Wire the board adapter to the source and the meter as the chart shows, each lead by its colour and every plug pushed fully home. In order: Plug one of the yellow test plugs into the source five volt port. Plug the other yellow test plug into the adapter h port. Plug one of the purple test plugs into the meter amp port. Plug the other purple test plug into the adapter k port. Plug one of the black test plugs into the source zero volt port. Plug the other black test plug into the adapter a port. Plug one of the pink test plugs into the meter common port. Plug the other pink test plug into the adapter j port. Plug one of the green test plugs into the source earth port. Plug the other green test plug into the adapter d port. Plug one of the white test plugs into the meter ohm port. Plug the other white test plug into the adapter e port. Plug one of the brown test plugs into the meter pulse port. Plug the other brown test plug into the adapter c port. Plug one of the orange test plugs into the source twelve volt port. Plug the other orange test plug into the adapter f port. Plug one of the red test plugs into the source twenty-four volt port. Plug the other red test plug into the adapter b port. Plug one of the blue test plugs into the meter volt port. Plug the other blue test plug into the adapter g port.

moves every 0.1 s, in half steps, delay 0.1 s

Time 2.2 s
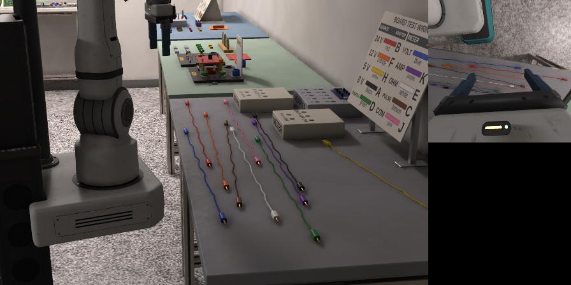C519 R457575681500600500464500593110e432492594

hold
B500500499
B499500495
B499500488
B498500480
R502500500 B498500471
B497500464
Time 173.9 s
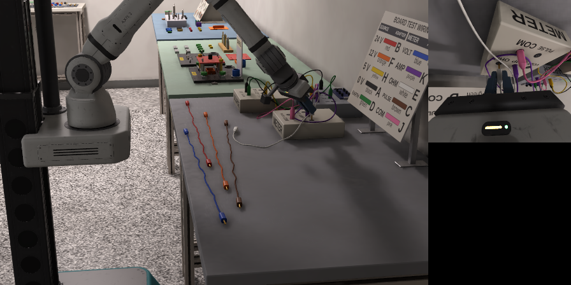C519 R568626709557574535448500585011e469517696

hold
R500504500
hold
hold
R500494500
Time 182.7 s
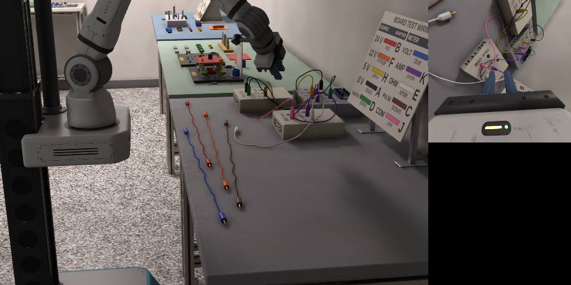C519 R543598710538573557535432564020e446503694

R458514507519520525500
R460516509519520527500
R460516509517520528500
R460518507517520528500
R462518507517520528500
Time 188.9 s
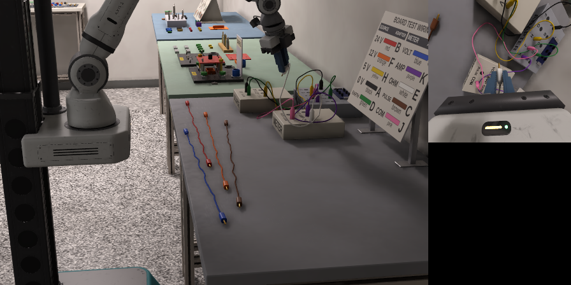C519 R552600741527594519567467567013e452506712

R565486534475478481500
R567488536475478481500
R567492536475478481500
R567496536475480479500
R567500536475480479500
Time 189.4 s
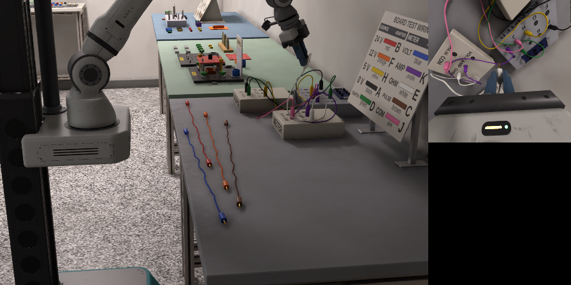C519 R570598750541591505546474585013e461513720

R567506536473478481500
R565514536473478481500
R563524534475478481500
R555536530475478479500
R547550527475478481500
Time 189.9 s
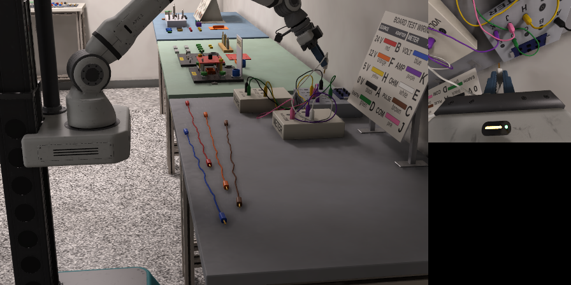C519 R588601760557582495524490596013e471524729

R535568519482484487500
R524580513490492490500
R516574510496496494500
R508558508
R504532502
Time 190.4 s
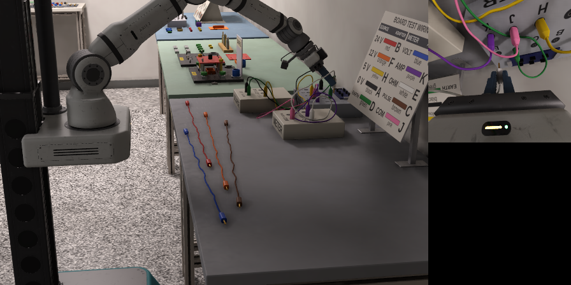C519 R595619764565575491514500599013e479536736

hold
hold
hold
hold
R498504500
R496510498
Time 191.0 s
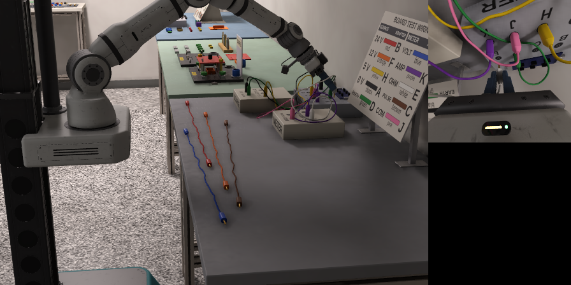C519 R596622765565575492514499599013e480538736

R496514498
R498512500
R500510500
R500510500
R500510500
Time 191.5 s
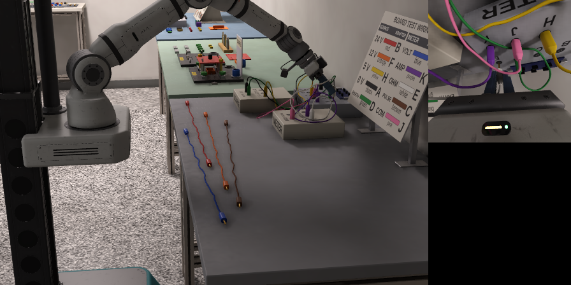C519 R595625764565575491514499599013e481539736

R500510500
hold
hold
R500512500
R498520500
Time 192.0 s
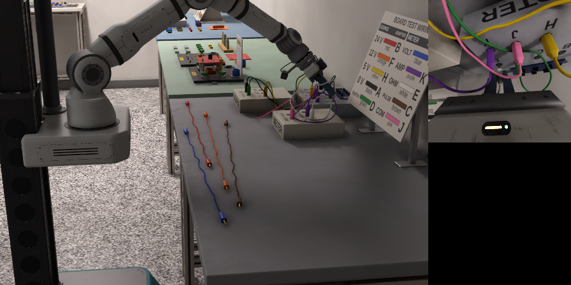C519 R595627765566575492514499599013e481540737

R498526500500500502500
R498526500
R498528500
R500530500
R500528500
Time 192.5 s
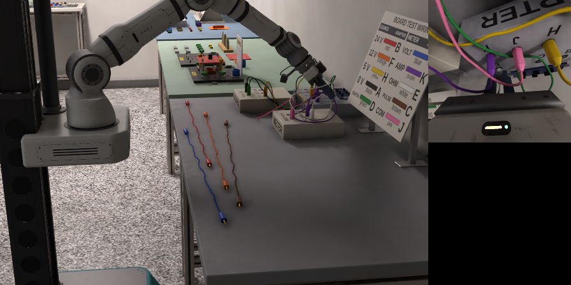C519 R595630765567574492513499599013e482541737

hold
hold
R498512498
R498504498
R498498498
R498494498
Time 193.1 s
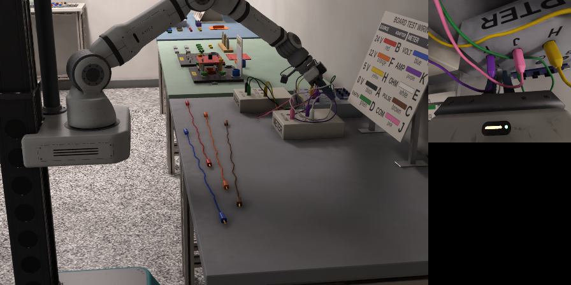C519 R595630765566575492513499599013e482541737

hold
hold
R498496498500500500510
R498498498500500500507
hold
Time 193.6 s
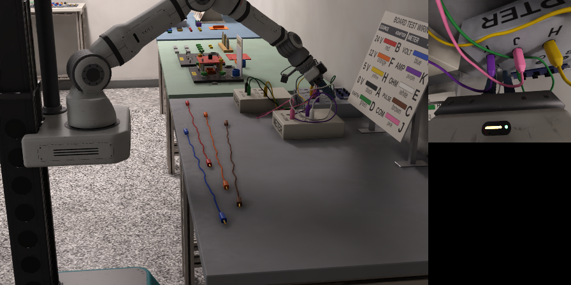C519 R595630764565576492513499599019e482541737

R500500502
hold
hold
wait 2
R494470500498500500500
R490438498496500500500
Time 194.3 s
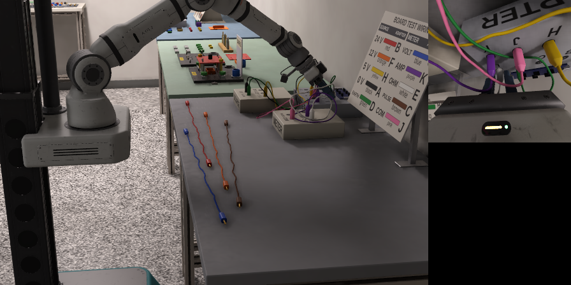C519 R595630764565576492513499599020e482541737

R482410493486496502500
R475402481474490507500
R465404461466488509500
R456414441466488511500
R452436423468488513500
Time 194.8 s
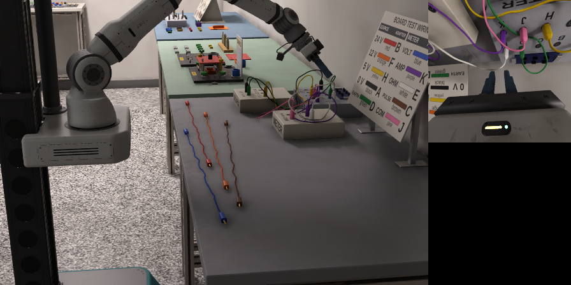C519 R590608760563576483507516598020e474529735

R449456409468488513500
R447474401468488515500
R447486397468488517500
R447498395470486517500
R447504395471486519500
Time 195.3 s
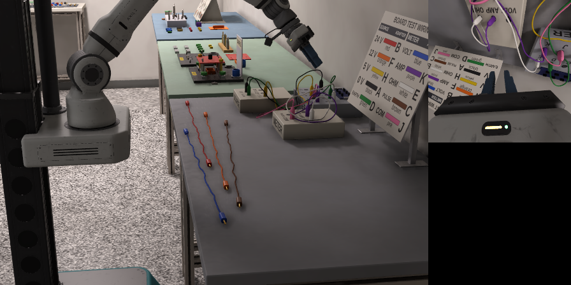C519 R576597737557576468492544590020e463516725

R449510395471488519500
R451516395473488521500
R451518395473488521500
R451518395473488521500
R451520397475488523500
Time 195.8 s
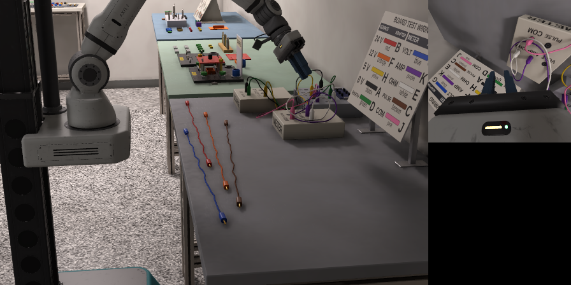C519 R563600708548575455472562574020e457509716

R451520397477488525500
R449518397477486525500
R449518397477486527500
R451518397479488527500
R451518397479488527500
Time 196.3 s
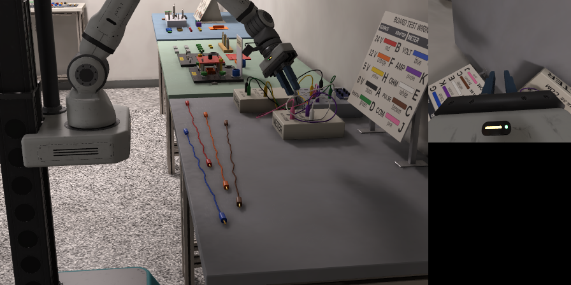C519 R550605681538574444449567554020e454506707

R449518399481488527500
R449518399481488529500
R451518399483488529500
R451520399483486529500
R451518399485486530500
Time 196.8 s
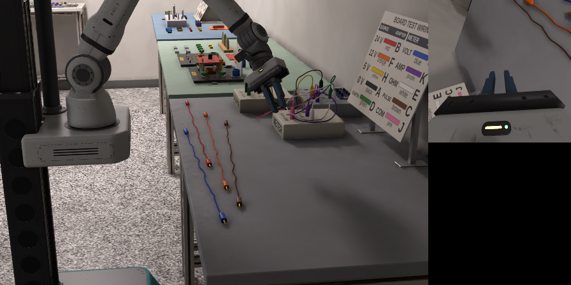C519 R537610653527571435427559535020e453506698

R449518399485488530500
R451520399487488530500
R451522399487486530500
R451524399489486532500
R451526401489488532500
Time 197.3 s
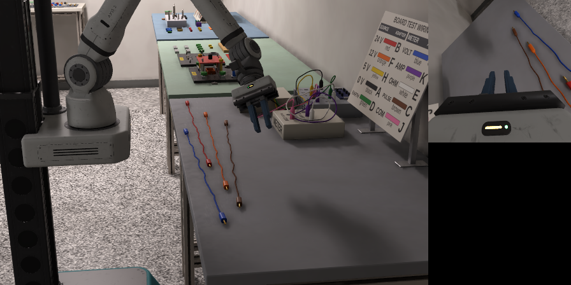C519 R525616626516568429410540518020e454508687

R453530403489488532500
R455534403491488532500
R457544407493488532500
R464552417495488530500
R476554443495490522500
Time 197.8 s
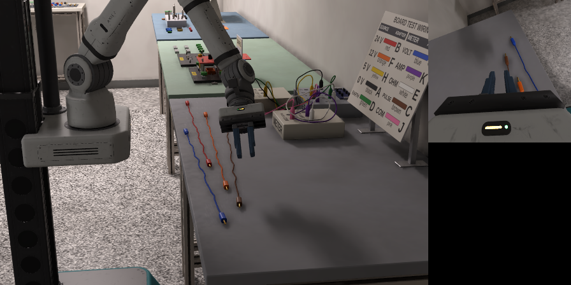C519 R512625600504566425401512504020e458515673

R489548466496494514500
R498528486
R500510496
hold
hold
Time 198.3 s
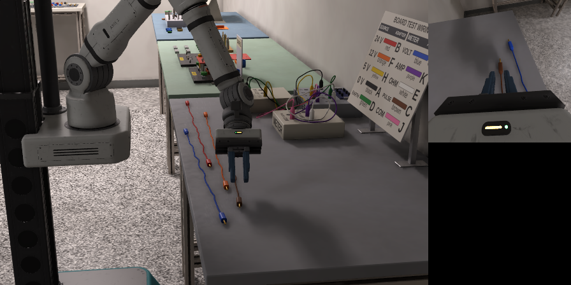C519 R509634591501564423400500499020e462522665

R499508482
R499516464
R499528454500502500500
R499534458
R499534472
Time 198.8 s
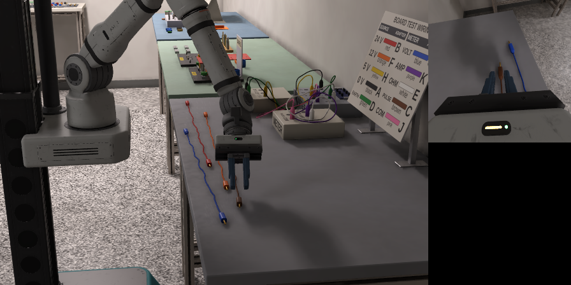C519 R509638585500564423400500500020e463525661

R498526488
R498514496
hold
hold
hold
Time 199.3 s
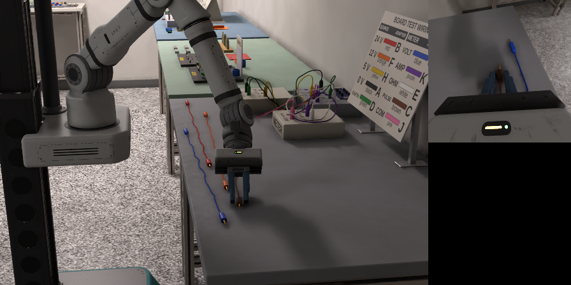C519 R509644581500564423400500500020e465530657

R500500502500500500480
hold
hold
hold
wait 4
R502474500502502494500
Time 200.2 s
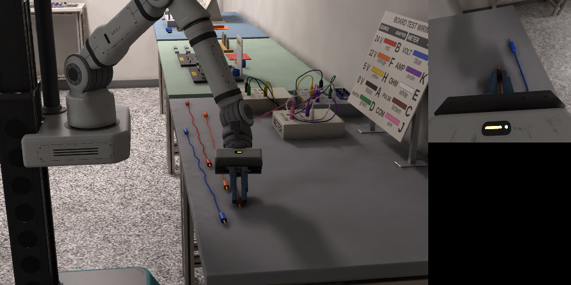C519 R509644581500564423400500500011e466530657

R502444502502506486500
R504422512503510476500
R509416522505512468500
R515418536505514466500
R517422548507516466500
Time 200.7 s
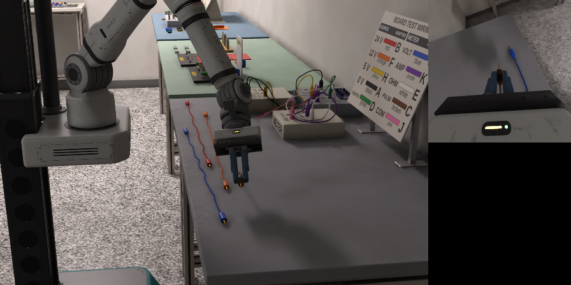C519 R510629583506565425402516506011e458520663

R520432559509516466500
R522440567509516466500
R524450573511516466500
R526456577511516466500
R528462581513516466500
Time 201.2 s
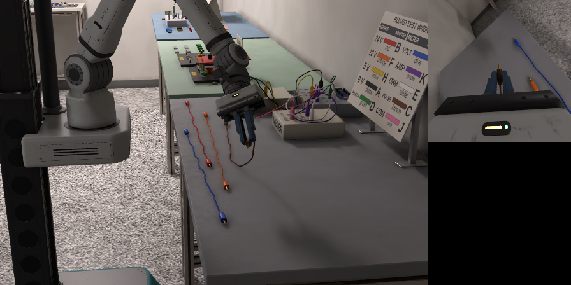C519 R515612600516568428414545523011e448507676

R528468583513516468500
R528474585515516468500
R528478587515516468500
R529480589517516469500
R529484589519516469500
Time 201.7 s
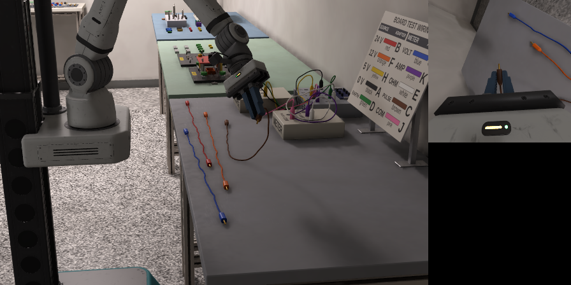C519 R523603622527569433436565541011e442501687

R529488589519516469500
R529488589519516471500
R529488591521516471500
R529486591521516471500
R529486591523516473500
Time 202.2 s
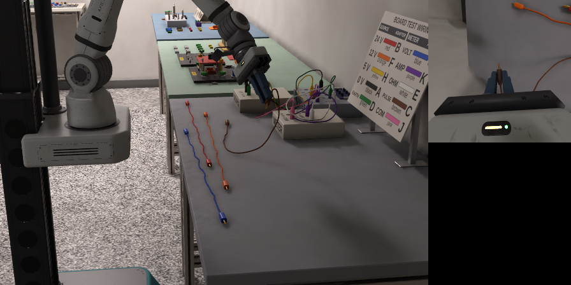C519 R530600647537572441463570561011e438499696

R529488591523516475500
R529488589525518475500
R529488591525518475500
R529490591525518475500
R531492593525516477500
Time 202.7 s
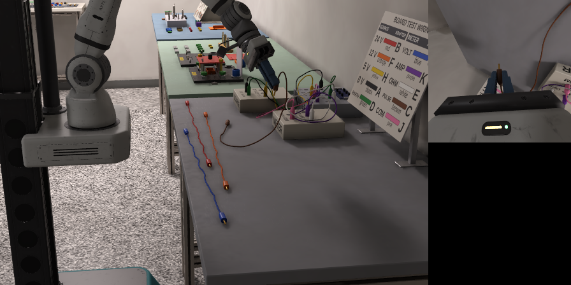C519 R537596671545574450491560580011e436498702

R531496593527516477500
R529500593529518479500
R529504591529518481500
R529508591529518481500
R529516591529518481500
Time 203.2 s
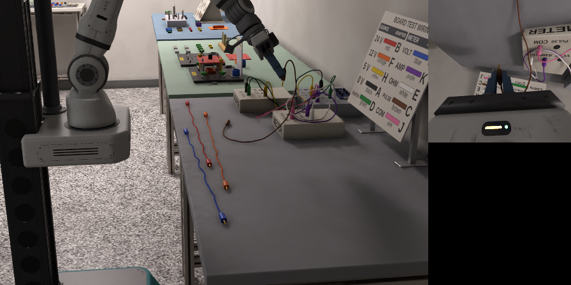C519 R545596696553575460515537591011e438499708

R527526589530518483500
R524542583532518485500
R522556573532516485500
R516574554524512489500
R509586536514508494500
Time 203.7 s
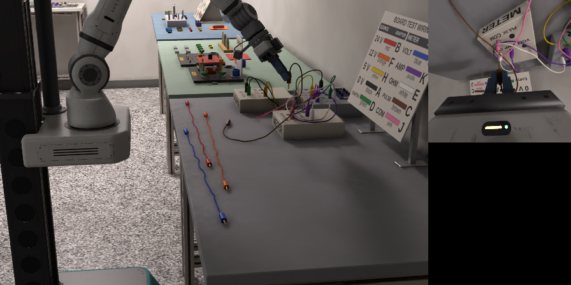C519 R552605719558576472535508593011e447503715

R505580522508504498500
R502562512
R500532506
R500510502
hold
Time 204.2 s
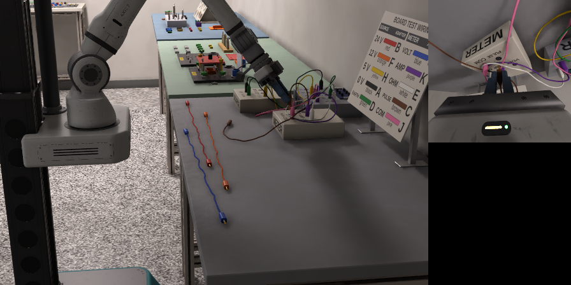C519 R553622725559577475539500592011e457510720

hold
hold
hold
hold
hold
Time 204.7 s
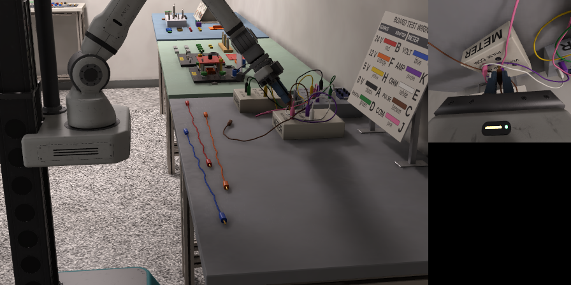C519 R553622725559577475539500592011e457510720

R510498500
R518496501
R522502499
R518510499
R512514500
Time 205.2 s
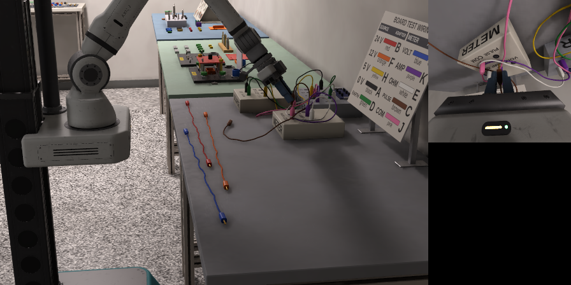C519 R556622725559577475539500592011e459511720

R500512500
R480508501
R460502499
R450498499
R454498499
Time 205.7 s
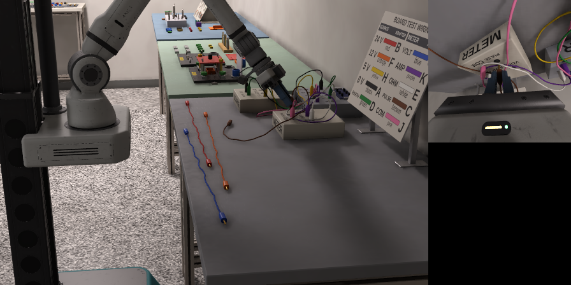C519 R554625725559576475538500592011e459511721

R484500500
R514498500
R526500499
R522498499
R512498500
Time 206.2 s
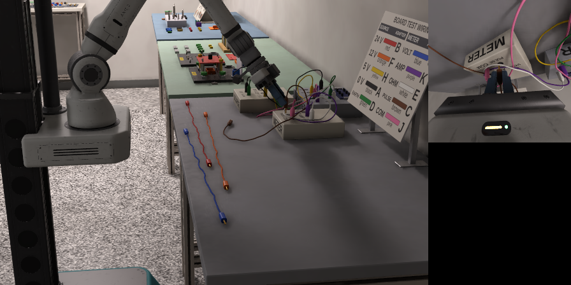C519 R551624725559577475539500592011e457510720

hold
hold
hold
R500504502
R500506502
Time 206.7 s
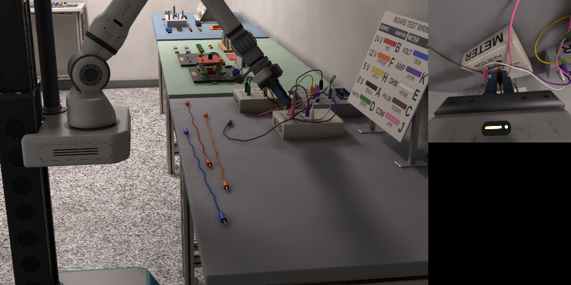C519 R553624725559577475539500592011e458511720

R486504504
R468500505
R460498507
R466500505
R496498500
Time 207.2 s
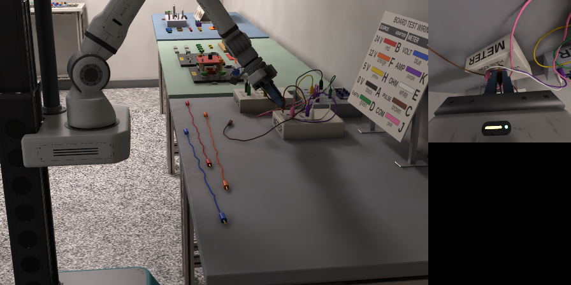C519 R548625726560576475538500592011e456509721

R524498495
R536498493
R532498495
R518496497
hold
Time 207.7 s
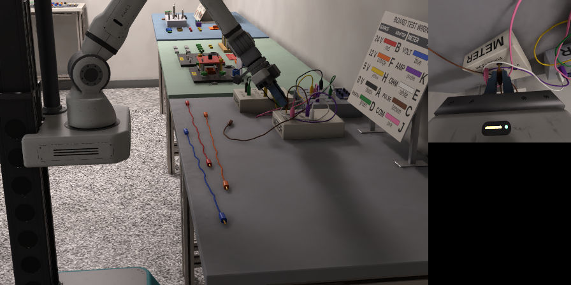C519 R552625725559577475539500592011e458510721

hold
hold
hold
R502500498
R504500496
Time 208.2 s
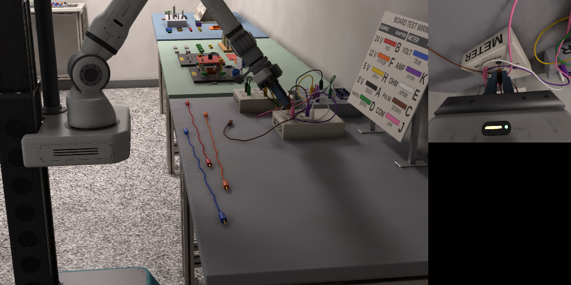C519 R553625725559577475539500592011e458511721

R502502498
R500504500
R500506500
R500508500
R500510500
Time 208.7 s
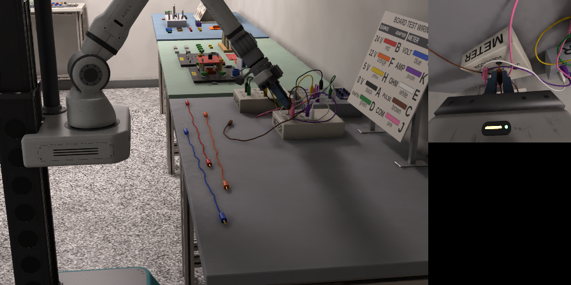C519 R553625725559577475538500592011e459511721

R500510500
hold
hold
hold
R500512500
R500520500
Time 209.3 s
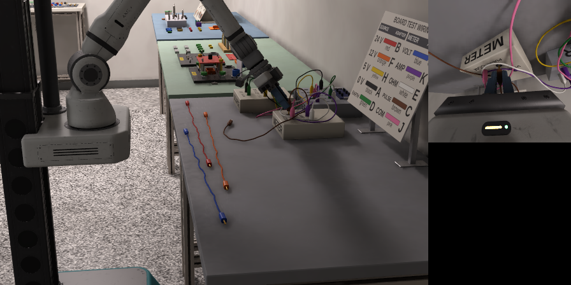C519 R553627725560576475538500592011e460512721

R500526500
R500526500
R500528500
R500528500
hold
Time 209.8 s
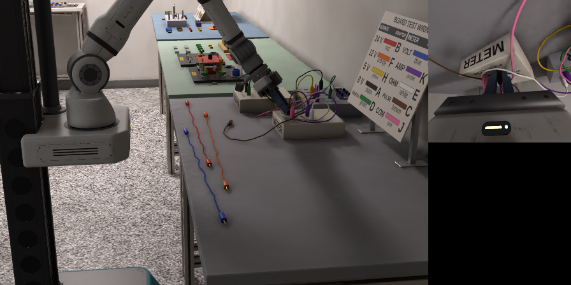C519 R553630725561575475539500592012e462514722

hold
R500512500
R500504500
R500498500
R500496500
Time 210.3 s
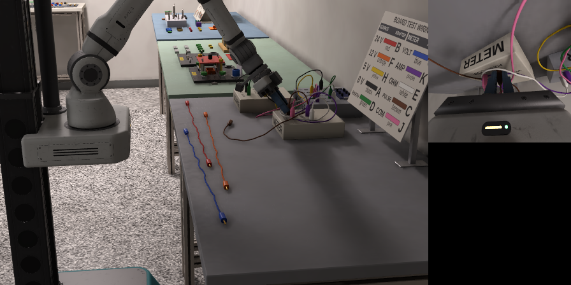C519 R553630725560576475539500592011e462514722

R500494500
hold
hold
R500498500498500498510
R500500500498500498509
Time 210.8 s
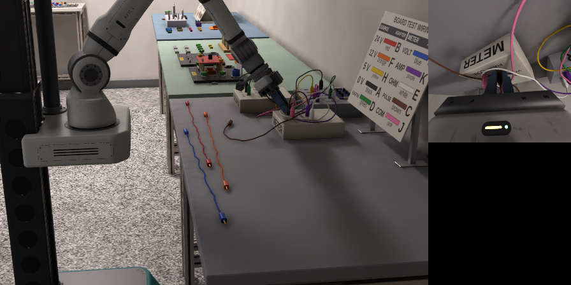C519 R553630725559577475539500592011e462513721

hold
hold
hold
hold
hold
R494472502
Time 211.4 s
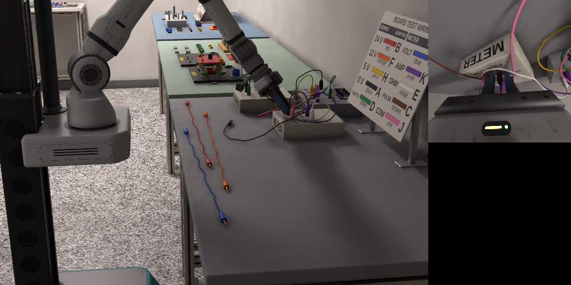C519 R553630725560576475539500592020e462514722

R490446504504502502500
R488438504514508506500
R488448504522516511500
R488452504526520515500
R486452506528522515500
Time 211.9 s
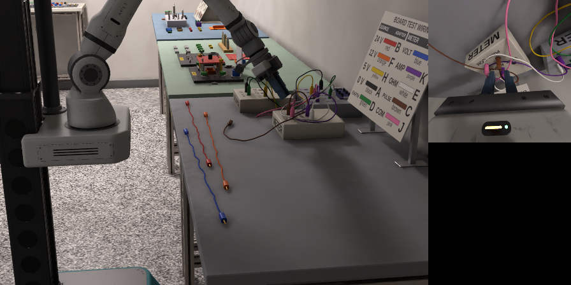C519 R550618726553582479546493588020e454508719

R482454505530520513500
R478456505530520513500
R472456505528520515500
R468458507528520515500
R462466505528520515500
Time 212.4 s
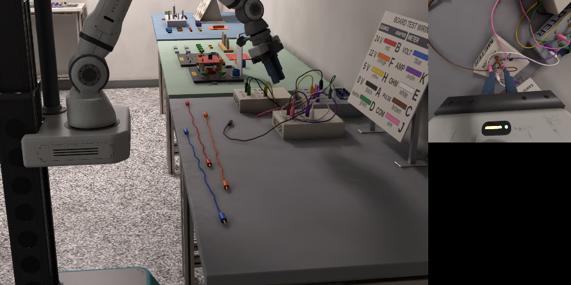C519 R545606727539592494563478574020e446503713

R458472501530522515500
R452484499530522515500
R448496497528520515500
R448508495528520515500
R450516495528520515500
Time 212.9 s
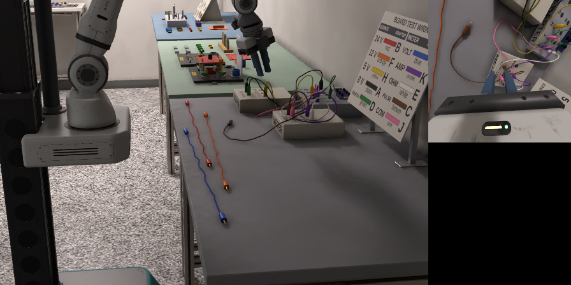C519 R532601727527596513579471553020e438499709

R454520495528520513500
R454524497528520513500
R456528495528520515500
R458530497528520515500
R460530499528520515500
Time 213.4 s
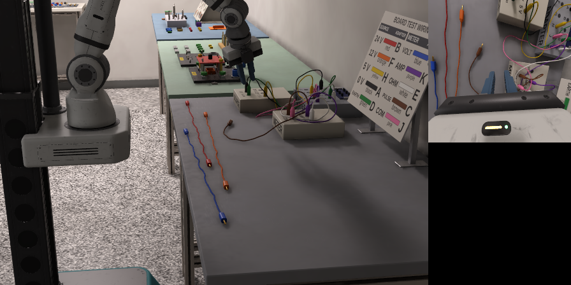C519 R520607726518592534591471529020e434497705

R462532499528520515500
R464536499528520513500
R466538501528520513500
R470538503528520515500
R474540503528520515500
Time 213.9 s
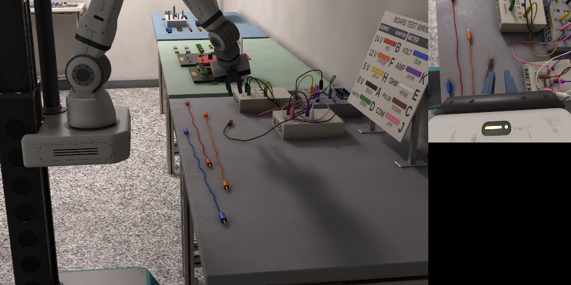C519 R510616726515583554598480504020e438499701

R480542505528520513500
R482544507528520513500
R488546508526520515500
R494544508526520513500
R498542510520514509500
